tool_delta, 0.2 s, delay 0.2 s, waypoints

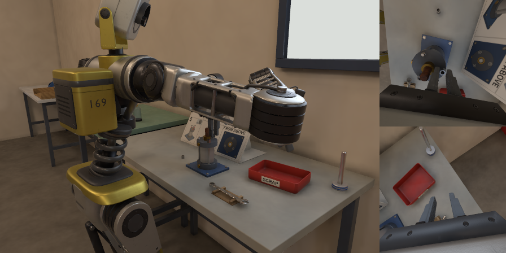R 276 275 776, 39 91 11, 28 0 -96, 32. L 92 327 1086, 0 100 0, 81 0 59, 17. Base. Camera 473, 0 26 96, 100 2 0

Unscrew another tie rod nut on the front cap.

R500500499500500500500 L500499494500500529500 B500500500
